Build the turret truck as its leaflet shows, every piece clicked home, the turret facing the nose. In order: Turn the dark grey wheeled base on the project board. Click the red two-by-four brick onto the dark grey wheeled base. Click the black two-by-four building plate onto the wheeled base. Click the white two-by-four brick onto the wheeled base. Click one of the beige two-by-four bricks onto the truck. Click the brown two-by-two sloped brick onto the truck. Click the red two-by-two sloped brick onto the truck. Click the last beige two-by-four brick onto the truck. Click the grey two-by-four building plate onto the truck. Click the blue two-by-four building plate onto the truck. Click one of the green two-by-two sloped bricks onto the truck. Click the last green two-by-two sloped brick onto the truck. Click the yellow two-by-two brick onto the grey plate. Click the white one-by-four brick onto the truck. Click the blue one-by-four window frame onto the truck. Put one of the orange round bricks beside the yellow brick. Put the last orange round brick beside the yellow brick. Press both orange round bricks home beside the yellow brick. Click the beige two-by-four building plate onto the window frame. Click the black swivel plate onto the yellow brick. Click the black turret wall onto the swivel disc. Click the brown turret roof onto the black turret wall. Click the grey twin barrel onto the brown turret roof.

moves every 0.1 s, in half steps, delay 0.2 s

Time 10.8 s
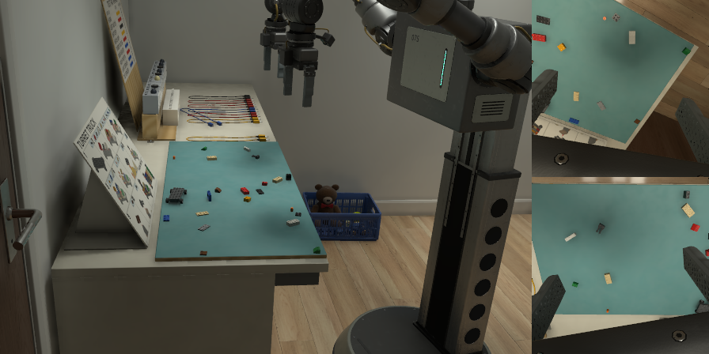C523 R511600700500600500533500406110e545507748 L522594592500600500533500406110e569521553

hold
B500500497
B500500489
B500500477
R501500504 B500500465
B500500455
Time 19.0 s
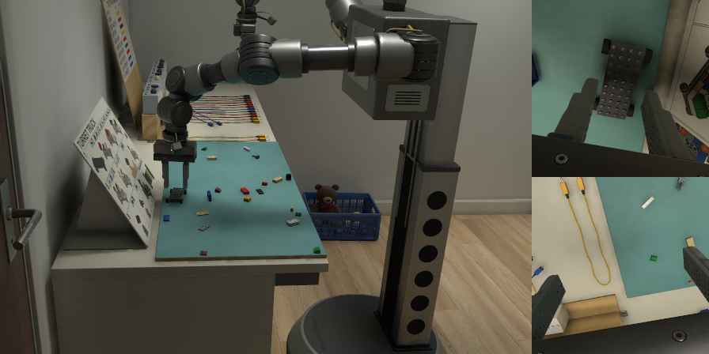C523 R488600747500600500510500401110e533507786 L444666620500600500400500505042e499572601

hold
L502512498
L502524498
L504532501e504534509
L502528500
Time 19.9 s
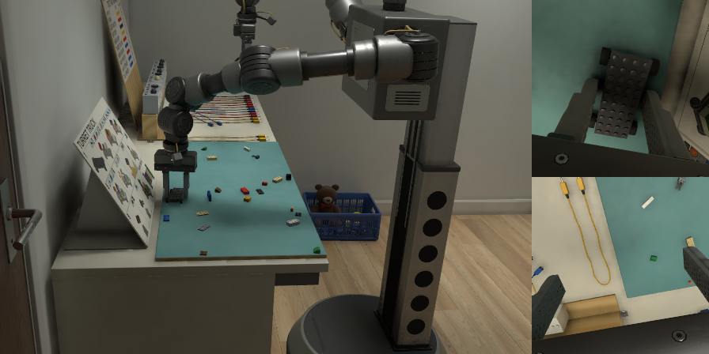C523 R488600747500600500510500401110e533507786 L444674620500600500400500505042e500579603

L500502500
hold
L500502500500500500460
hold
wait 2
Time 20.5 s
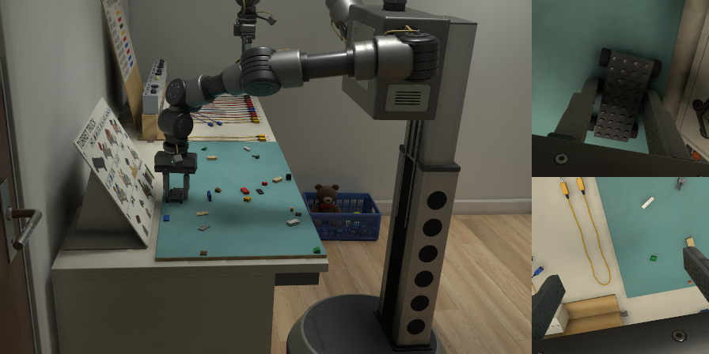C523 R489600747500600500510500401110e533507786 L444674620500600500400500505042e500580604

hold
hold
hold
hold
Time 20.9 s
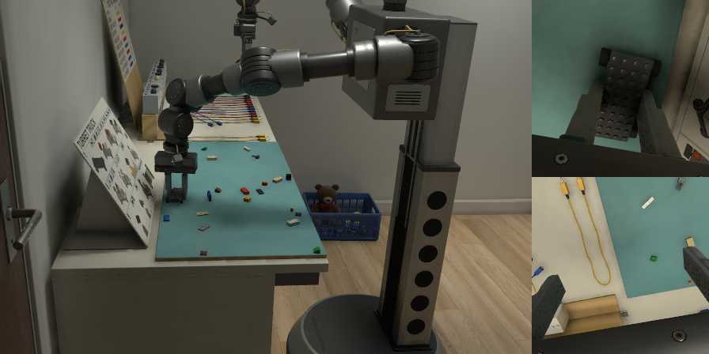C523 R489600747500600500510500401110e533507786 L444674620500600500400500505031e500580604

L503490503500498500500
L508474508500492500500
L524456524500482500500
L542450542500470498500
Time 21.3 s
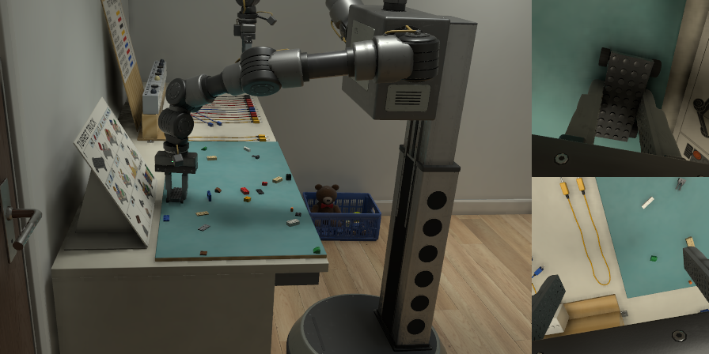C523 R489600747500600500510500401110e533508786 L445674620500600500400500504031e500579603

L558460562500456498500
L570480575500446500500
L576494582500440500500e500500500
L576500582500438498500e500496518
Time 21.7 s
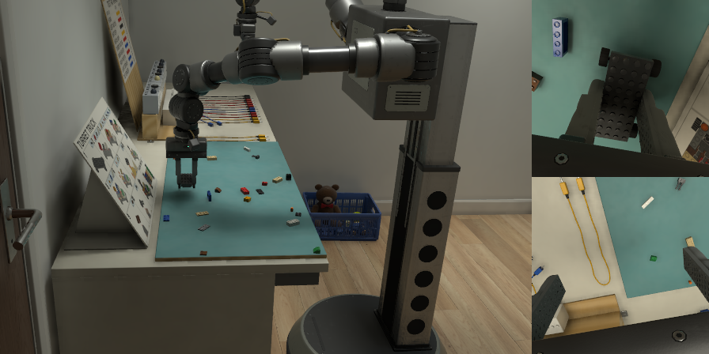C523 R489600747500600500510500401110e533507786 L452665629500600500402500483031e499572596

L573510579500440498500e501500531
L568520572500446498500e503512533
L555532557500456500500
L540540543502466500500
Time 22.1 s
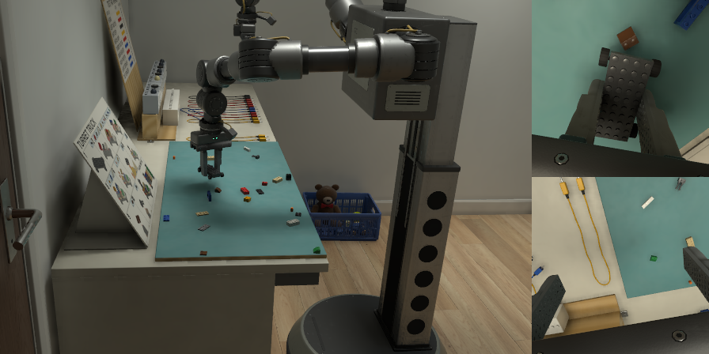C523 R488600747500600500510500401110e533507786 L468665646500600500418500442031e499572599

L525536526502478498500
L513524513500490498500
L505512505500496500500
L502508502
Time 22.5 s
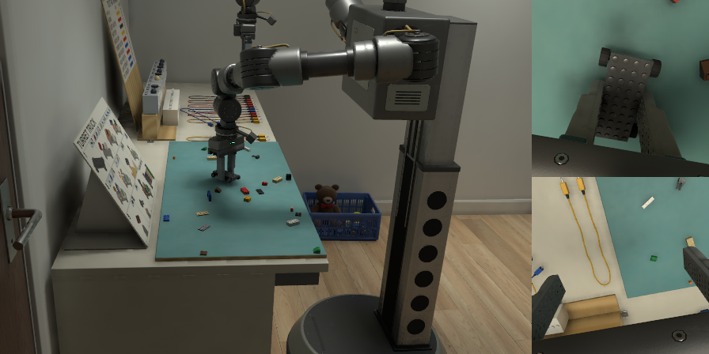C523 R488600747500600500510500401110e533507786 L477672655500600500436500423031e500579605

hold
L500500498
hold
hold
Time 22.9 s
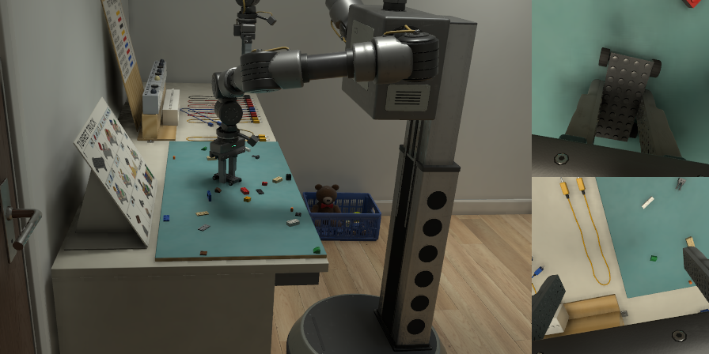C523 R489600747500600500510500401110e533507786 L478674656500600500437500422031e500580606

L500500500500500500511
hold
hold
hold
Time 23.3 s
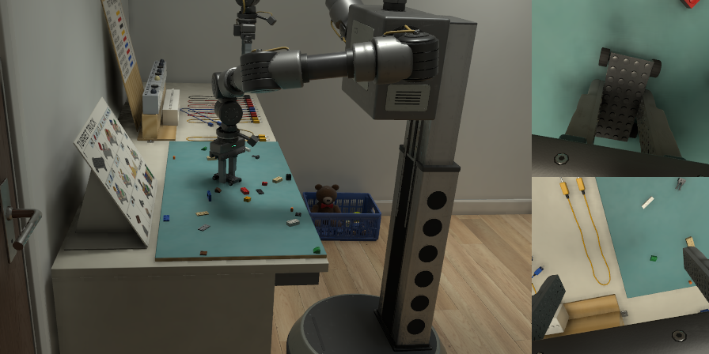C523 R489600747500600500510500401110e533507786 L478674656500600500437500422031e500580605

L500498500
L502486500
L502474500500502500500
L503466495500516500500e496462491
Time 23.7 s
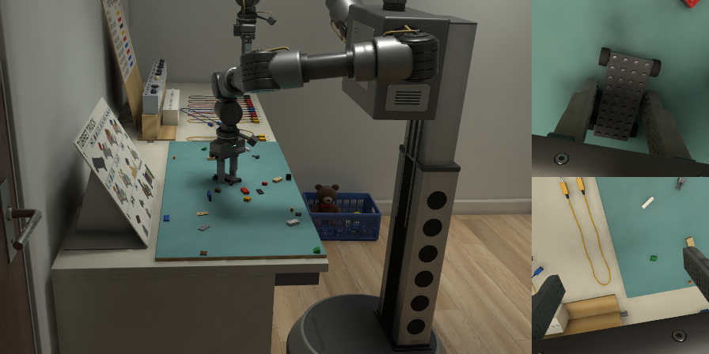C523 R488600747500600500510500401110e533507786 L478674656500600500437500422042e500580605

L506466489500536500500e494448490
L513476480500566500500e495448485
L521492470500590500500
L527498459500600500500
